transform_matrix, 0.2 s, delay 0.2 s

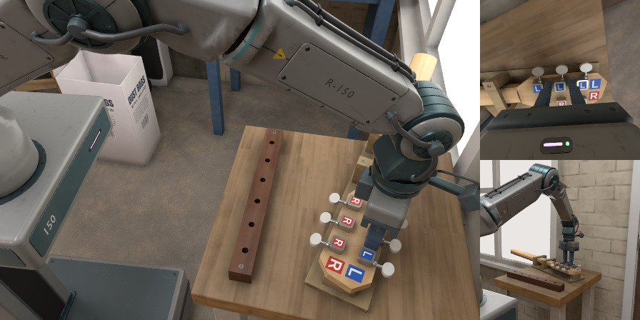R 691 -32 69, 0 0 -100, -36 -93 0, 34. Camera 541 -380 588, -11 67 -73, 99 13 -3
matrix: 0.934 -0.358 0.004 0.691 -0.358 -0.934 -0.004 -0.032 0.005 0.002 -1.000 0.069; gripper: 0.034

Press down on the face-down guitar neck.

matrix: 0.933 -0.358 0.047 0.684 -0.358 -0.934 -0.007 -0.031 0.046 -0.010 -0.999 0.115
